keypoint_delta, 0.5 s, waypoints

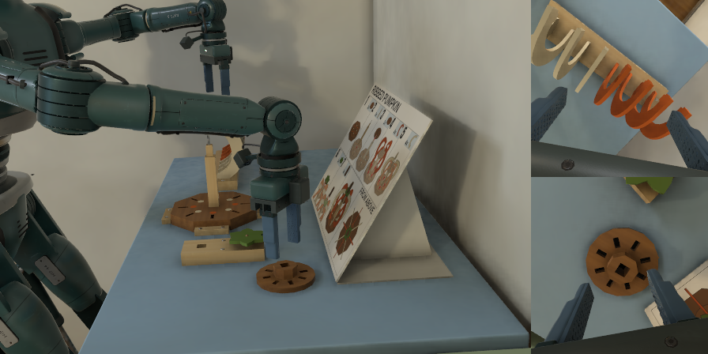R 8 386 892, 0 100 0, 52 0 85, 60. L -143 231 1582, -1 100 0, -43 0 90, 110. Base. Camera 455, -2 29 96, 100 6 0

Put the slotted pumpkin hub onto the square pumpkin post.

R501545505502500498501502498 L500500500 B500500500
